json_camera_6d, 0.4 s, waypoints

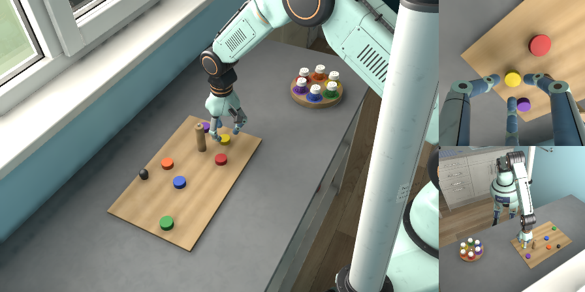R 15 -46 1152, 6 68 73, -100 0 8, 46, tips 0 -31 146, 27 16 147, -27 16 147. Base. Camera 854, -6 -69 -72
{"arm": {"position": [0.015, -0.046, 1.152], "rotation": [-0.052, 0.730, -0.681, -0.997, 0.001, 0.077], "gripper": 0.046, "thumb": [0.000, -0.031, 0.146], "index": [0.027, 0.016, 0.147], "middle": [-0.027, 0.016, 0.147]}, "base": [0.000, 0.000, 0.000]}

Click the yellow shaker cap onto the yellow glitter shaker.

{"arm": {"position": [0.015, -0.026, 1.172], "rotation": [-0.052, 0.731, -0.681, -0.997, 0.000, 0.076], "gripper": 0.046, "thumb": [0.000, -0.031, 0.146], "index": [0.027, 0.016, 0.147], "middle": [-0.027, 0.016, 0.147]}, "base": [0.000, 0.000, 0.000]}
